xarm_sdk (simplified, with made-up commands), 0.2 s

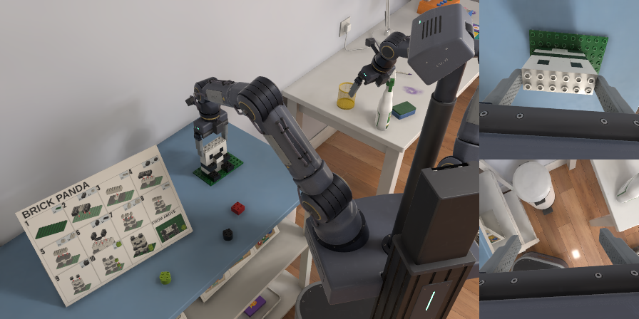R 510 -82 219, 36 13 -92, 33 -95 -1, 110. L 438 472 122, 0 1 -100, 57 -82 -1, 98. Base. Camera -793 570 1193, 72 -11 -68, -18 -98 -3
right.set_servo_cartesian([509.6, -81.9, 218.5, -179.6, -22.8, 18.9])
right.set_gripper_position(846)
left.set_servo_cartesian([438.4, 472.2, 121.6, -179.7, -0.3, 34.6])
left.set_gripper_position(760)
base.move(0.0, 0.0, 0.0)

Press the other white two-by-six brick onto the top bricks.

right.set_servo_cartesian([509.3, -81.9, 218.8, -179.6, -22.9, 18.9])
left.set_servo_cartesian([437.8, 471.7, 121.7, -179.9, 0.0, 34.6])
left.set_gripper_position(828)
base.move(-0.1, -0.1, 0.0)
